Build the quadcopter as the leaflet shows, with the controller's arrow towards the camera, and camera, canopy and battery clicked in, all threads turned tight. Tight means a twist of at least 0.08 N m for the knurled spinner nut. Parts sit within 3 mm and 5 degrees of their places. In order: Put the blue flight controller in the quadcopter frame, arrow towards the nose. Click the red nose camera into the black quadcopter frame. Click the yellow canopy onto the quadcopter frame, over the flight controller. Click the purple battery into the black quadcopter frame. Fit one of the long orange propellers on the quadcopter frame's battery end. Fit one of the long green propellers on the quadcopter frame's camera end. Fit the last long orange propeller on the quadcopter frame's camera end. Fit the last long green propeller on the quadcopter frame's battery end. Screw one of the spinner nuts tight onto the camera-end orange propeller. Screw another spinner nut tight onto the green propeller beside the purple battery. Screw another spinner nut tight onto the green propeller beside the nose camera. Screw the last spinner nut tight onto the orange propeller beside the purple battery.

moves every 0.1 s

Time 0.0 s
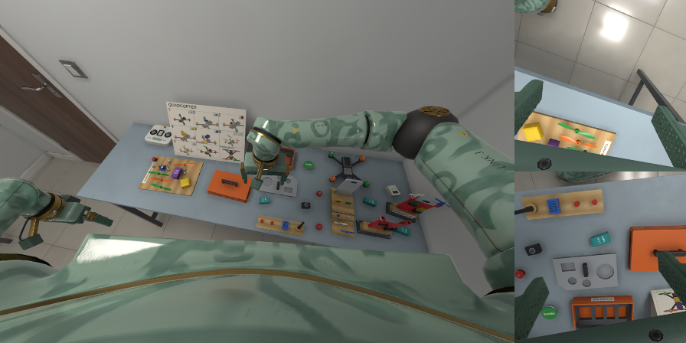C559 R505626315500600499400500505110e575557305 L364640286499600500400499505110e376573216 E503559

hold
R512494501 L500490500
R530486502 L500475500
R545479503 L501462499
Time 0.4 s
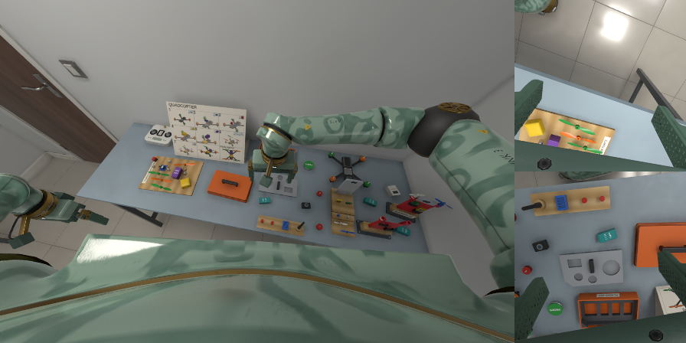C559 R513622316500600499400500505110e581554304 L364634286499600500400499505110e375570215 E503559

R551477503 L501454499
R552476504 L501451499e492481498
R551476504 L500451500e495489500
R551476504 L499452500e496494503
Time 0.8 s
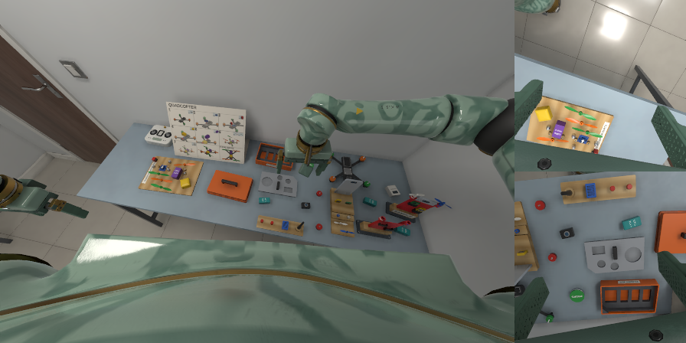C559 R534613318499600500400499505110e600546298 L364614286499600500400499505110e372563213 E503559

R552476504 L499452500e494489504
R553476504 L500451499e493487506
R552476504 L500451499499500500500e491481507
R552476503 L499455499e490476506
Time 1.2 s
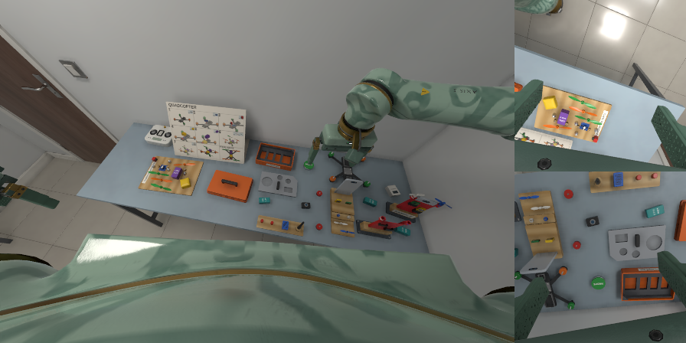C559 R555602320499600499400499505110e617537286 L364593286499600500400499505110e369558215 E503559

R551476503 L499460500e491476505
R552476503 L499472500
R552476504 L500487500
R552476504
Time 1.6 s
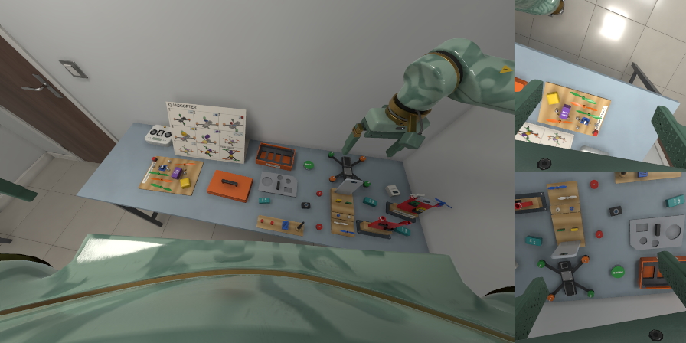C559 R577592321499600499400499504110e628531272 L364584286500600500400500505110e366551217 E503559

R551476504
R543480503
R529487502
R519491502e501482493
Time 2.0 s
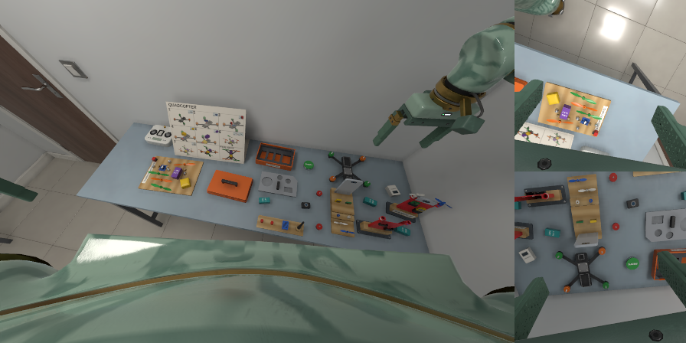C559 R593585323499600499400499505110e632528263 L364584286500600500400500505110e366551217 E503559

R515492502e498470496
R514492502500499499500e494458497
R514493501e491455497
R512494500500501499500e493469497
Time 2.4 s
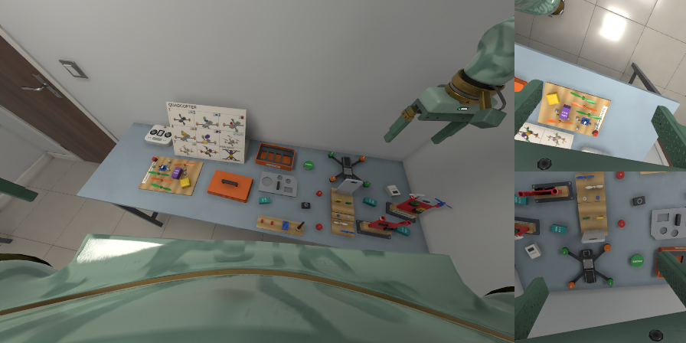C559 R599582324500600499400500504110e631513261 L364584286500600500400500505110e367551217 E503559

Re497488498
hold
R500501500500500500500
R500500500
hold
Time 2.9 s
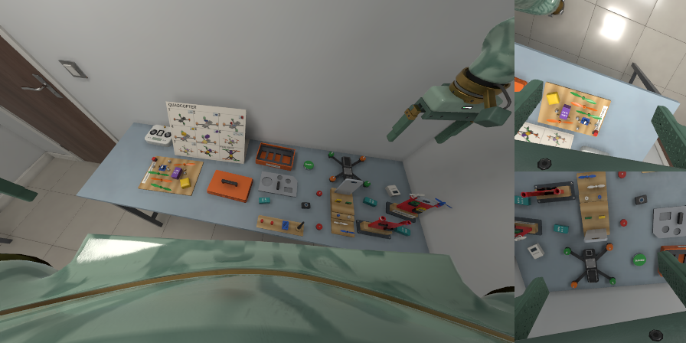C559 R599582323500600499400500505110e630510260 L364584286500600500400500505110e366551217 E503559

B499504495
B497511488
B496519479
L496501499500500500500 B495525471
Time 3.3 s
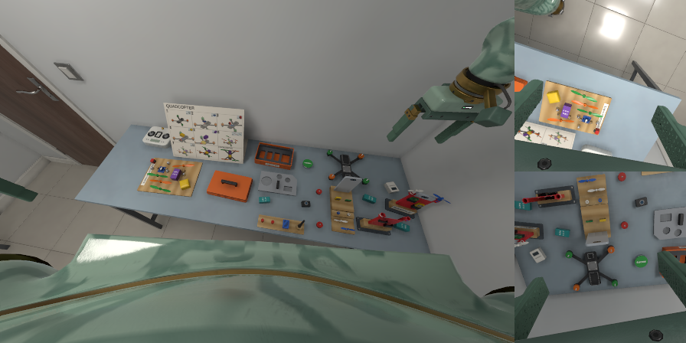C559 R599582323500600499400500505110e629510260 L364583286499600500400499505110e365551216 E503559

B493531464
B492535460
B492539456
B492541454
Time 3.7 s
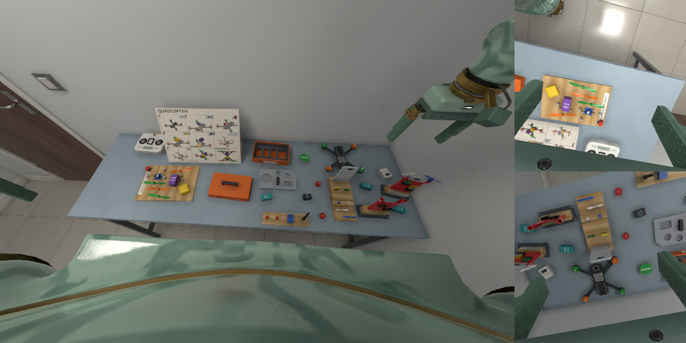C558 R599582324500600499400500505110e630510260 L364584286499600500400499505110e366551217 E503559

B492542452
B492540454
B492537458
B493533462
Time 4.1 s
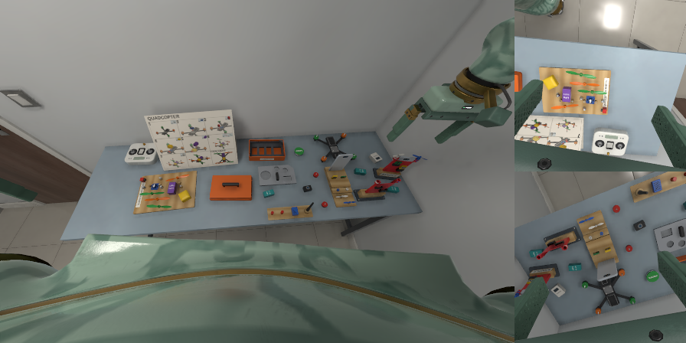C559 R599582323500600499400500505110e630510260 L364584286499600500400500505110e367551217 E503559

B494528468
B495522475
B496515483
B498507491
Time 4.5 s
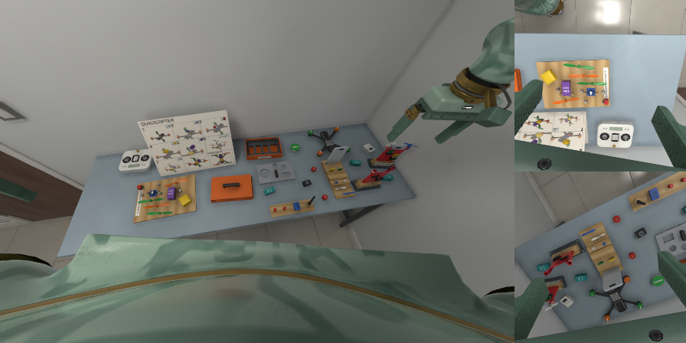C559 R599582323500600499400500505110e631510260 L364584286500600500400500505110e367551217 E503559

hold
hold
hold
hold
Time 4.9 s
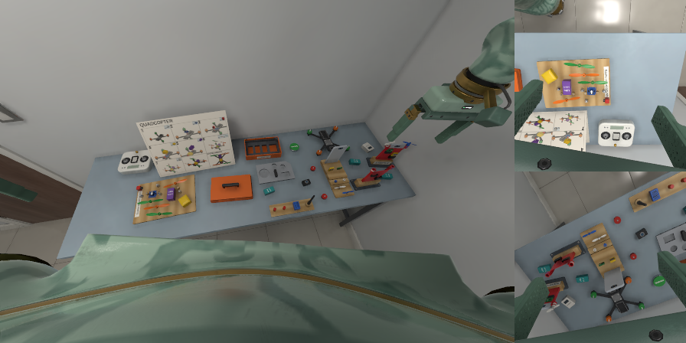C559 R599582323500600499400500505110e629510260 L363584286499600500400499505110e366551217 E503559

hold
hold
R501502500 L501502500
R501506500e500506500 L501505500e499501499
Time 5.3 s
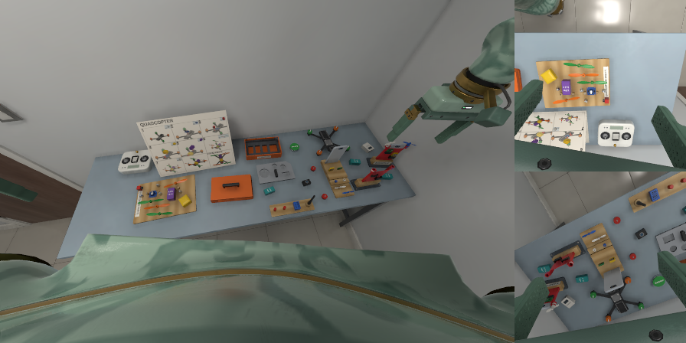C559 R599582324500600499400500505110e630510260 L364584286499600500400499505110e367551217 E503559

R500510500e500510500 L500509500e499502498
R500513499e500514500 L499513499e499506498
R500515500e501517500 L500515500e500511499
R500519500e501521500 L500519500e500514499
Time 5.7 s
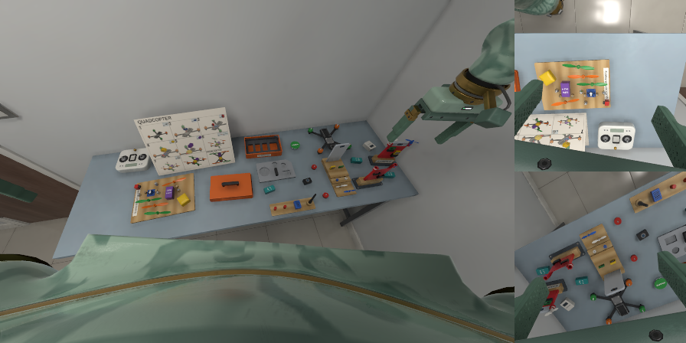C559 R599583323500600499400500505110e630511260 L364584286499600500400499505110e366548216 E503559

R500522500e501523501 L500522500e500516499
R500525500e501524501 L500525500e500519498
R500525500e501525501 L500525500e501520499
R500522499e501524500 L500522499e501520499
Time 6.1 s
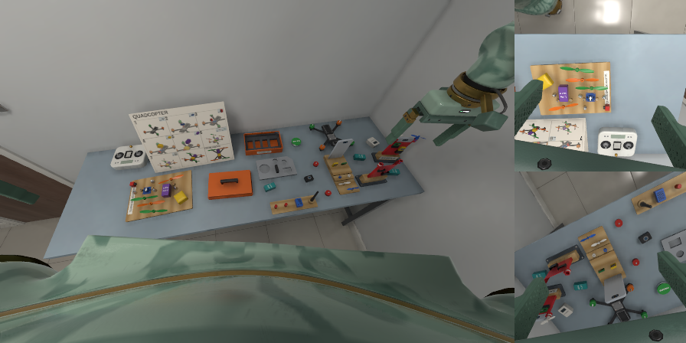C559 R599584323500600499400500505110e630512260 L363586285499600500400499505110e366547214 E503559

R500522500e501524500 L500521499e501521500
R500523500e501525501 L501523500e501523500
R500521500e502525500 L501521500e500522501
R500522500e502525500 L500522500e501522501
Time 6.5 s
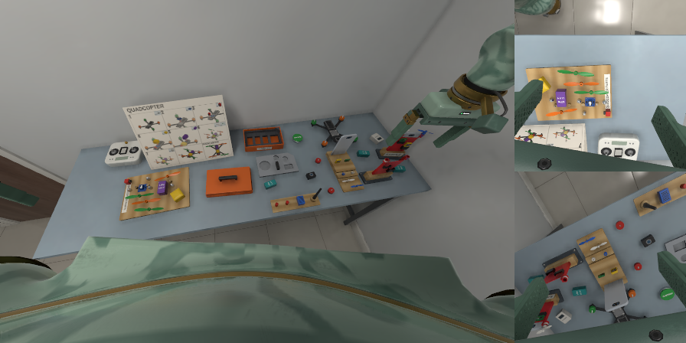C559 R599584322500600499400500505110e631513259 L364585284499600500400499505110e366547213 E503559

R500521500e502524500 L500521500e501521500
R500520499e502523501 L500520500e500520500
R500519500e501522500 L500519500e501519501
R500521500e501524501 L500521499e501521501
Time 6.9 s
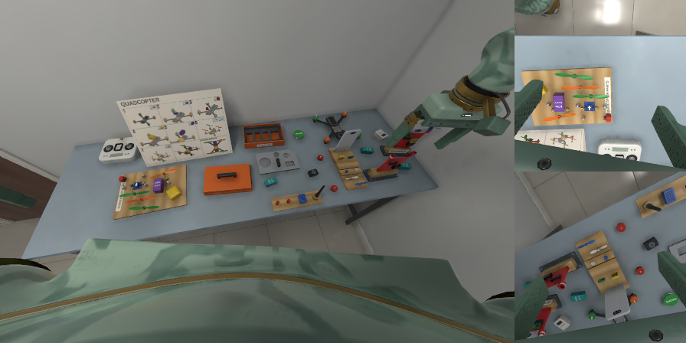C559 R599584320500600499400500505110e632514258 L363585283499600500400499505110e367546212 E503559

R500523500e502527501 L500523500e501523501
R500522500e502527501 L500522500e501522501
R501523500e502527501 L500522500e501522501
R501524500e502527501 L500523499e501523501
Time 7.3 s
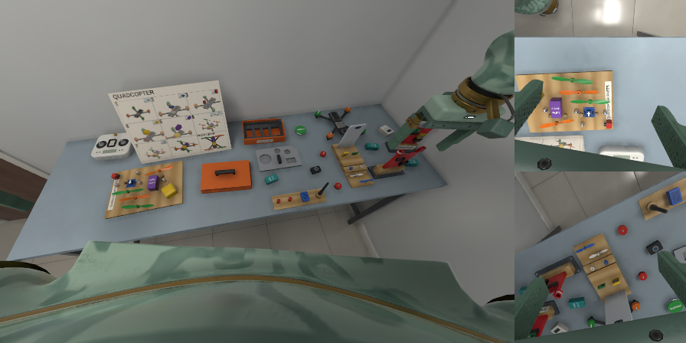C559 R599584318500600499400500505110e632515256 L363585281499600500400499505110e367546210 E503559

R500524500e502528501 L500524500e502524501
R499523500e502528501 L500524500e502524501
R500524499e502528501 L500525500e502524501
R501523499e502527501 L500522500499500500500e502522501
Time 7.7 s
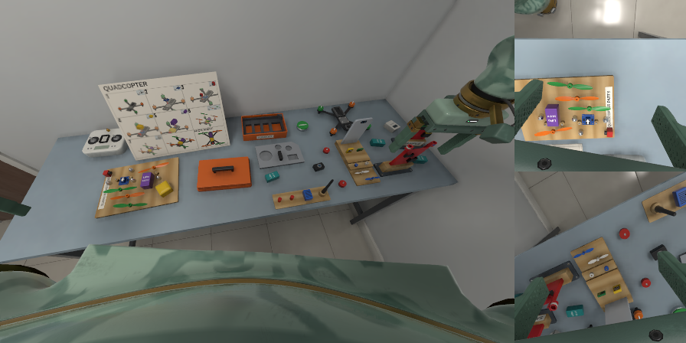C559 R599584316500600499400500505110e633517254 L363586278499600500400499505110e368546208 E503559

R500521500e502524502 L500520500e501519501
R500518500499500500500e502522502 L500518500e501518500
R500519500e502523502 L500520499e502520499
R500520500e502524501 L500520500e503520499
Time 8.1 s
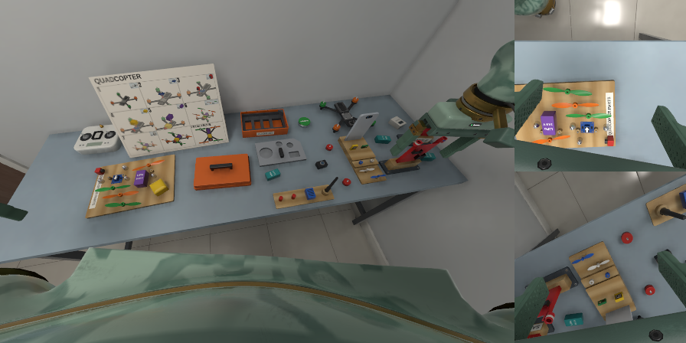C559 R599584313500600498400500505110e634518252 L363586276499600499400499505110e368546206 E503559

R500519500e502523500 L500519500e502519500
R500520499e502524500 L500519500e502519500
R500523499e503527500 L500522500e503522500
R500522500e503526500 L500522500e503521499
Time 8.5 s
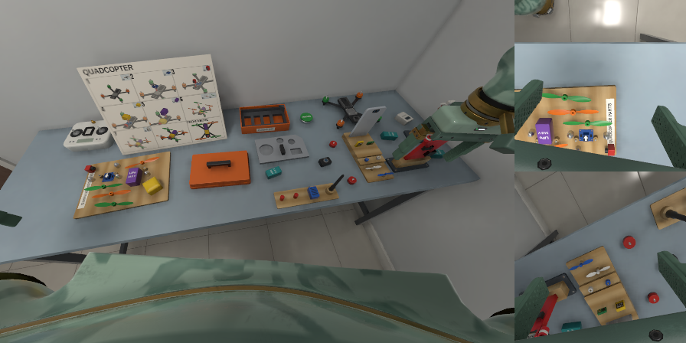C559 R599584310500600499400500505110e635520249 L363585273499600499400499505110e369545203 E503559

R500522500e502525501 L500522499e504520499
R500521500e502526501 L500521499e504520499
R500523500e503527501 L500523500e504522500
R500521500e502525500 L500521500e504520500
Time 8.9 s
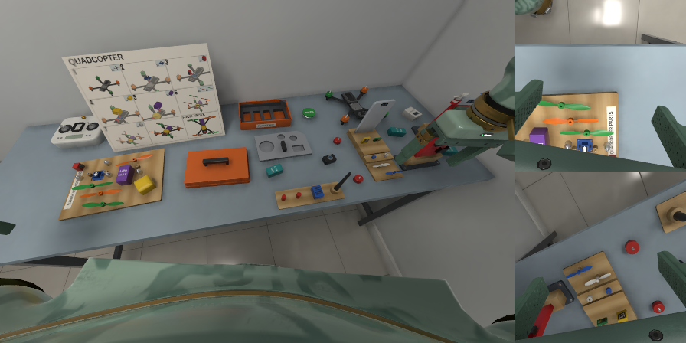C559 R598584307500600498400500505110e636521246 L363585269499600499400499505110e371544199 E503559

R500521499e502525500 L500521500e504520500
R500521499e503527500 L500521500e505520499
R500520500e503527500 L500520500e505520499
R500516500e502525500 L500517499e505518499
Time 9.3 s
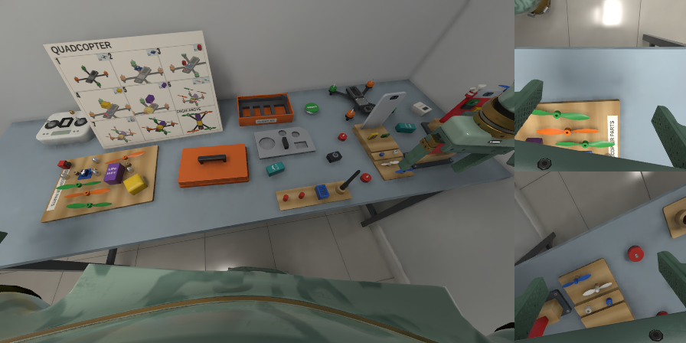C559 R598582302500600499400500505110e636522241 L362584265499600499400499505110e372543194 E503559

R500513499501500500500e502520500 L500513499e504514499
R500509499e501513499 L500509499501500500500
R500505499e501506499 L500506499
hold
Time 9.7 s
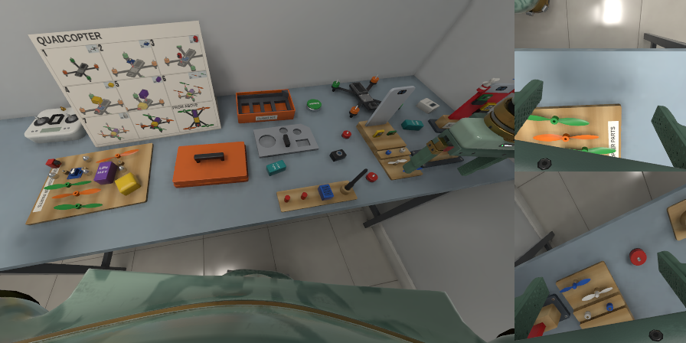C559 R598581299500600500400500505110e637523238 L362582262499600500400499505110e373542191 E503559

L500501500
hold
hold
E508496
E529483
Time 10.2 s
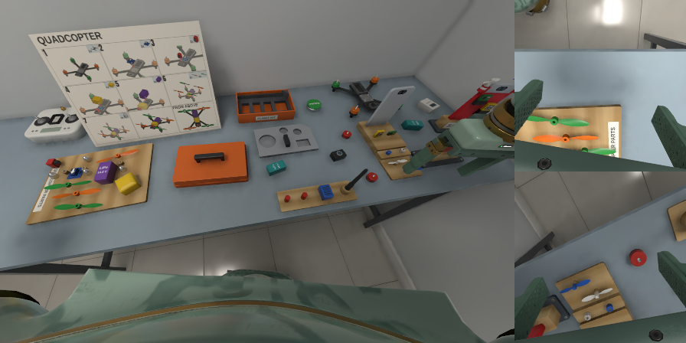C558 R598581299500600499400500505110e637523238 L363583262499600500400499505110e373542192 E503559

E562465
E596445
E623429
E639420
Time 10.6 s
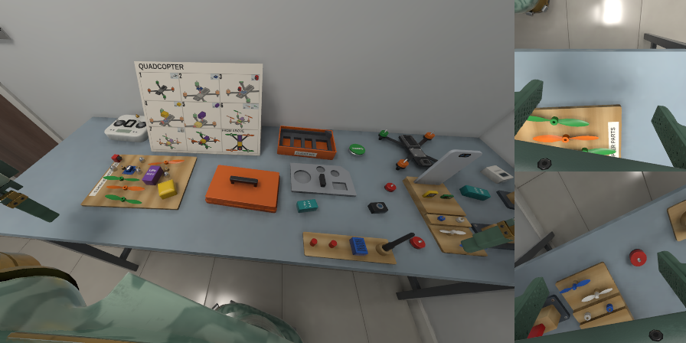C548 R614585260500600499407500537110e631527190 L380586302499600500407499537110e367546232 E522548

E640419
E626427
E599443
E562464
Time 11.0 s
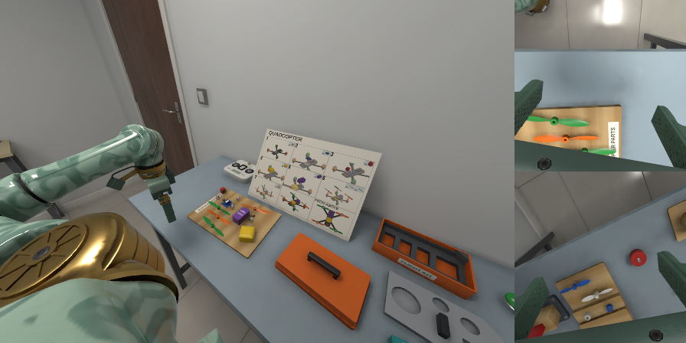C529 R614592192500600500440500580110e591534124 L435593351499600500441499580110e388553298 E554530

hold
hold
hold
hold
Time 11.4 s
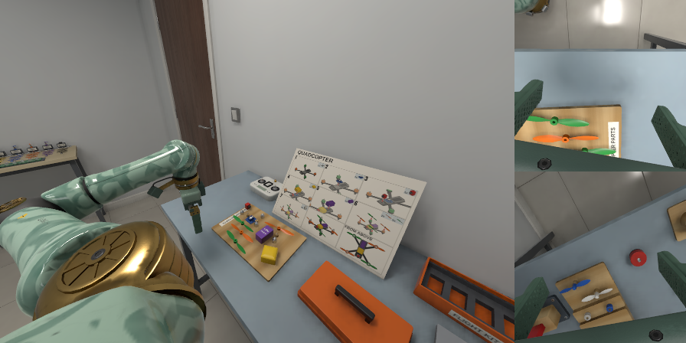C526 R609593180500600500449500586110e580535114 L449595357499600500450499586110e396555309 E560526

hold
hold
L515502510500514500486e511512518
Re501503500 L531503520500528500468e524522537
L544504529500538500500e533518546
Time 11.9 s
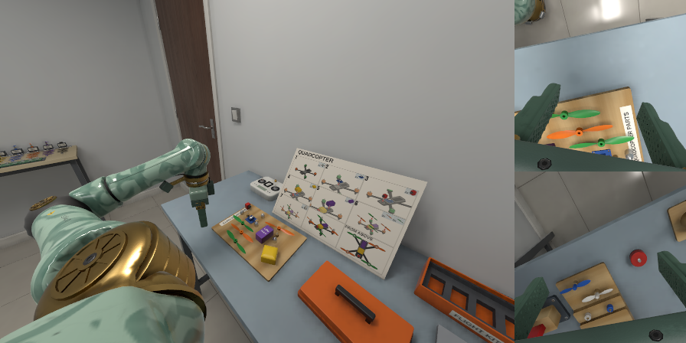C526 R609593180499600500449500586110e579536114 L457595362500600500474500596078e401559316 E560526

L547504531500542500481e536506546
L548504531500544500500e538497544
L549505531500543499482
L550505532500544499500
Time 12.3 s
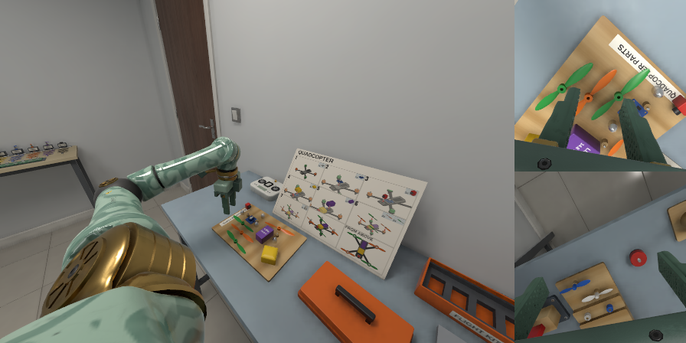C526 R609593180499600500449500586110e579536114 L478598375499600499535501594041e416558335 E560526

L548506531500543499491
L539514526501535499500
L528523519501525498500
L514528510501514498500
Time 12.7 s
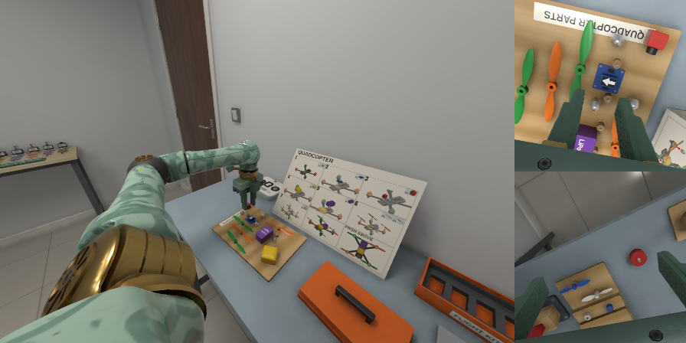C526 R609593180500600500449500586110e579536114 L493604385499600499573501568032e431548346 E560526

L504526503
L500517500501501499500
hold
hold
hold
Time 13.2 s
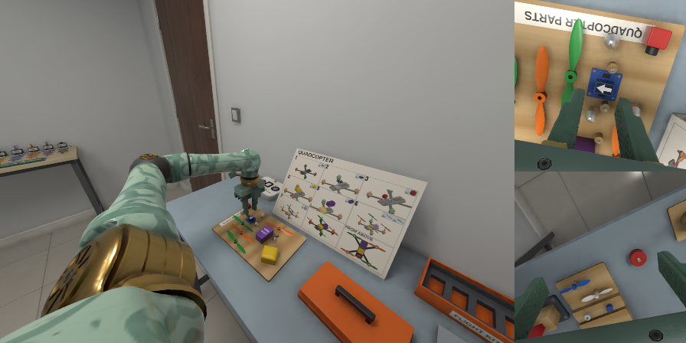C526 R609593180499600500449500586110e579536114 L493610386500600500575500567032e432548346 E560526

L501508501500499499500
L502515502
L501518502
L501516501
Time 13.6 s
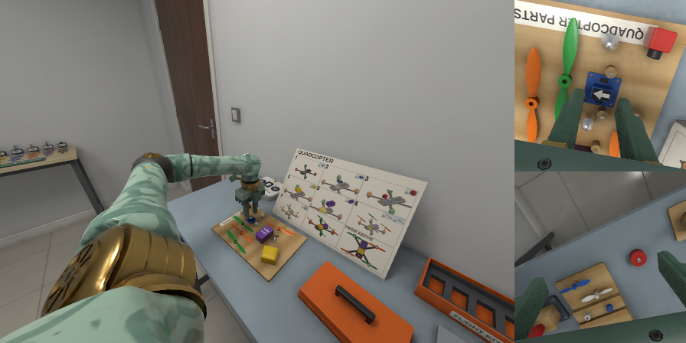C526 R609593180499600500449500586110e579536114 L494615386500600500574500567032e433547347 E560526

L500515500
L499514499
L500508500
hold
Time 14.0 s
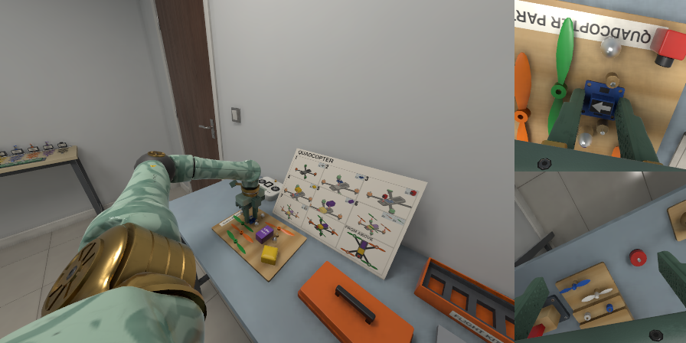C526 R609593180499600500449500586110e579536114 L494621386500600500574499567032e435546348 E560526

hold
L499500499500500500468
hold
hold
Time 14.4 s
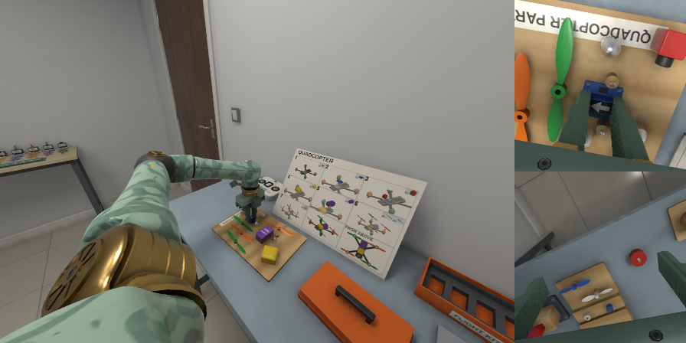C526 R609593180499600500449500586110e579536114 L494621386500600500574499567021e435546348 E560526

hold
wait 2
L500486500
L500471500
L501458499500498500500
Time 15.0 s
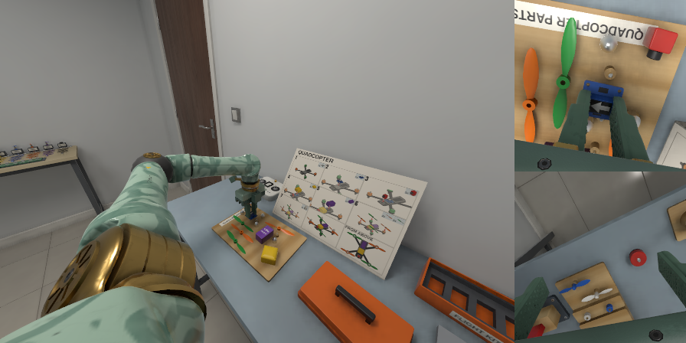C526 R609593180499600500449500586110e579536114 L494613386501600501574499567021e433547347 E560526

L502453497500494500500
L505447494500487500500
L508444490499481501500
L510441487499476501500
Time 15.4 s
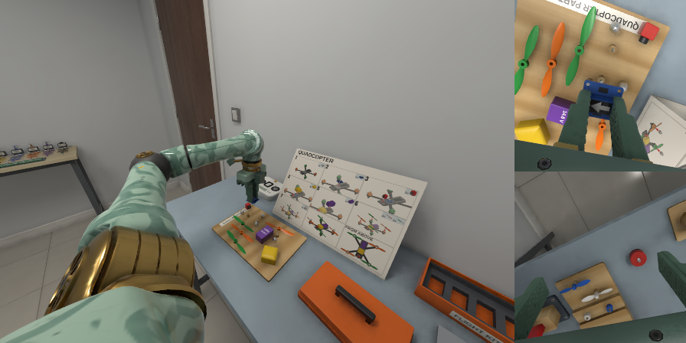C526 R609593180499600500449500586110e579536114 L496591383501600501558499581021e433546347 E560526

L510442486499473501500
L509450488499476501500
L507462491499482501500
L504479495500490500500
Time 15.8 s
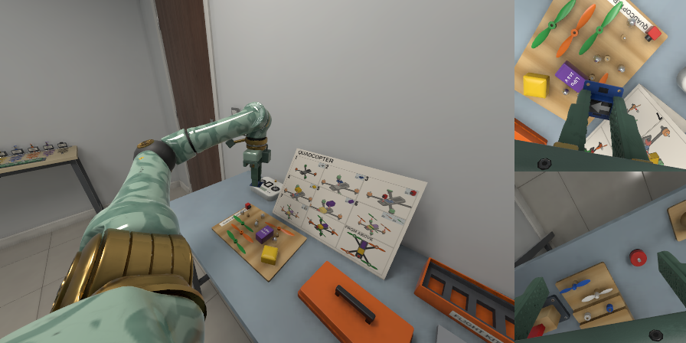C526 R609593180499600500449500586110e579536114 L500572379500600500531500595021e436539348 E560526

L502492498500496500500
L500499499
hold
hold
B502498495
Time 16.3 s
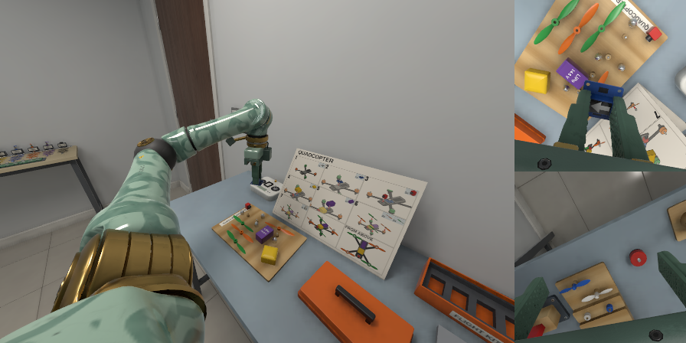C526 R609593180499600500449500586110e579536114 L500572378500600500530500595021e437538348 E560526

B505495487
B508491477
B511487467
B514483457
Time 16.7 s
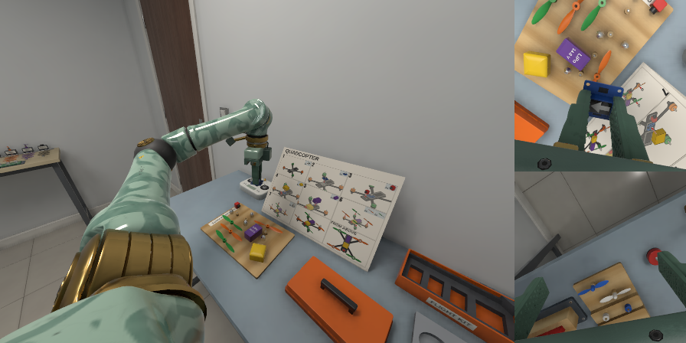C526 R609593180500600499449500586110e580536114 L500572378500600500530500595021e437538348 E560526

B516480450
B518476442
B521473435
B523471429
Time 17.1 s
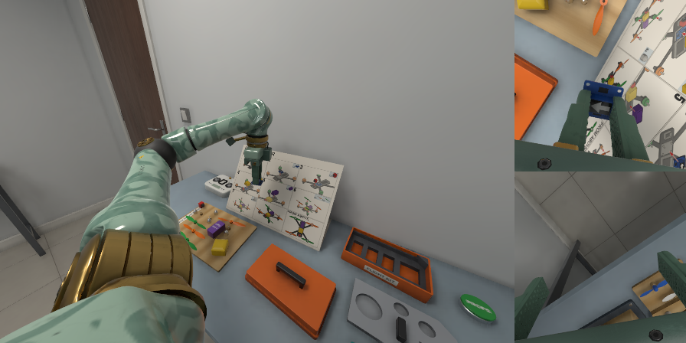C526 R609593180500600500449500586110e580536114 L500572378500600500530500595021e437538348 E560526

B524469424
B524468421
B525466417
B526465416
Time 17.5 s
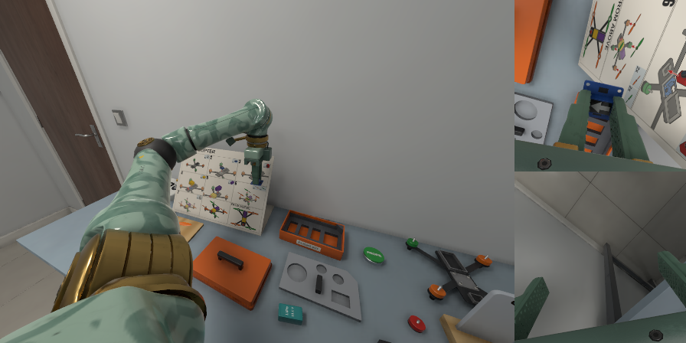C526 R609593180500600500449500586110e579536114 L500572378500600500530500595021e437538348 E560526

B526465416
B526466417
B526467419
B525469423
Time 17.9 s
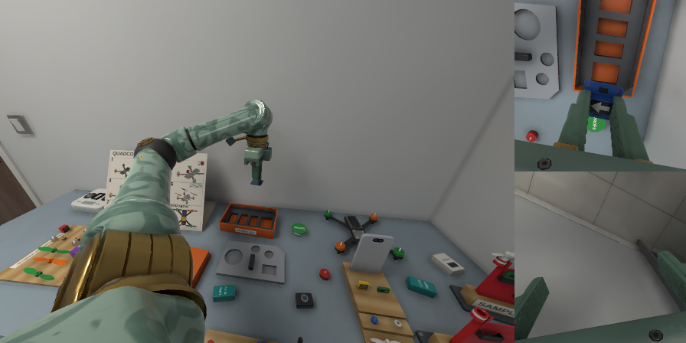C526 R609593180499600500449500586110e579536114 L500572378500600500530500595021e437538348 E560526

B523470427
B521472432
B519475438
B517478445
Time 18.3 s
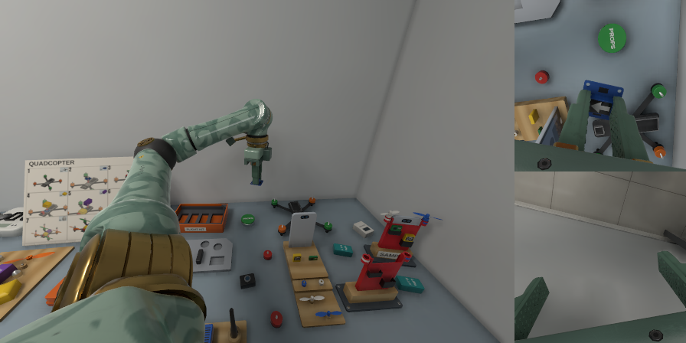C526 R609593180499600500449500586110e579536114 L500572379500600500530500595021e437538348 E560526

B515481453
B513485462
B510489472
B506493482
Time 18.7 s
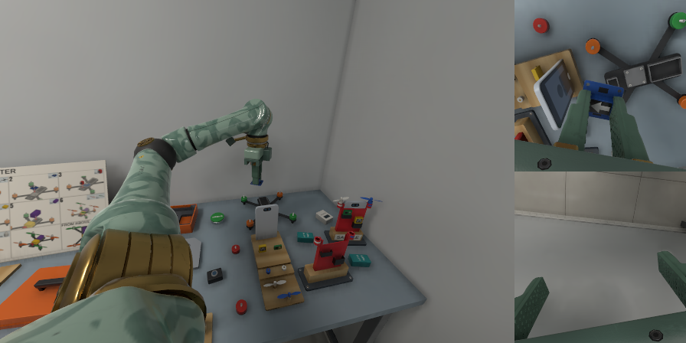C526 R609593180499600500449500586110e579536114 L500572379500600500530500595021e437538349 E560526

B503497491
hold
hold
hold
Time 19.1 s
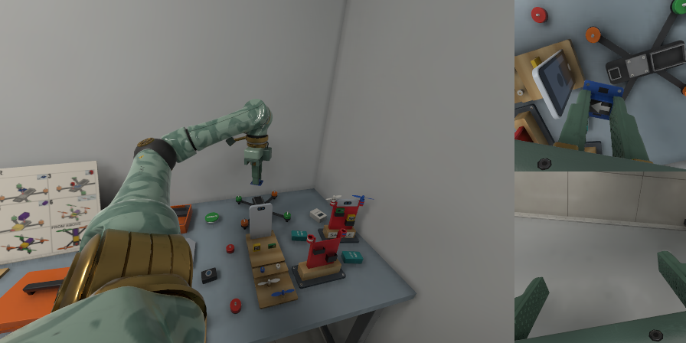C526 R609593180500600500449500586110e580536114 L500572378500600500530500595021e437538348 E560526

hold
L503514508500492500500
L506531518500484500500
L509545526500478500500
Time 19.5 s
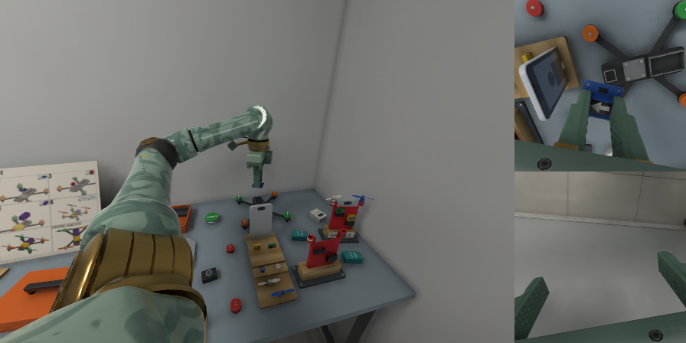C526 R609593180500600500449500586110e580536114 L501578382500600500519501598021e438537349 E560526

L511550529501475499500
L511553530502474499500
L510551528502476499500
L506542518501484499500
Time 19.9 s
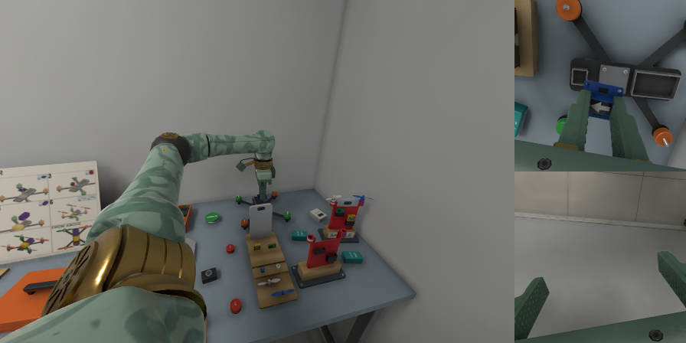C526 R609593180500600500449500586110e579536114 L506599394500600500484500599021e447535351 E560526

L502534508501493499500e509507504
Re501503500 L500527502e504509502
L500523500
L500513500
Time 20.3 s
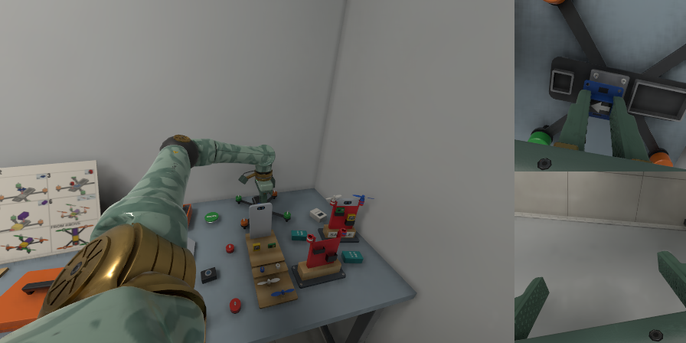C526 R609593180499600500449500586110e579536114 L506611396501600501478499598021e450537352 E560526

L499505499500499500500
hold
L500499500500500500500
hold
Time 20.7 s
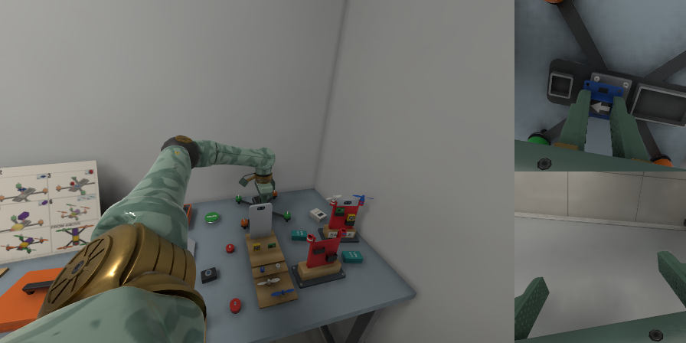C526 R609593180499600500449500586110e579536114 L506612396501600501478499597021e451538352 E560526

hold
L498502502
L497505505500499500500
L497509504
